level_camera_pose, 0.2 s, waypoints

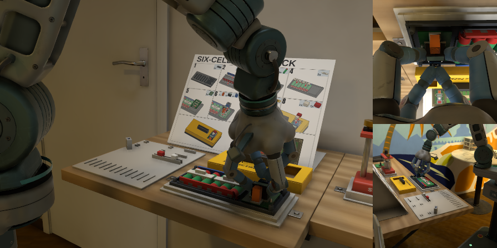R 153 243 570, 21 92 33, -23 -28 93, 20, tips 0 -30 155, 31 0 156, 0 10 147, -7 0 147. Base. Camera 1095, 0 24 97, 100 -2 0
R538561393521592533477472593020t500500500i500500500m500500500r500500500 B500500500

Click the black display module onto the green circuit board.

R538563393521592533477472593005t500530484i454501469m500480485r520500485
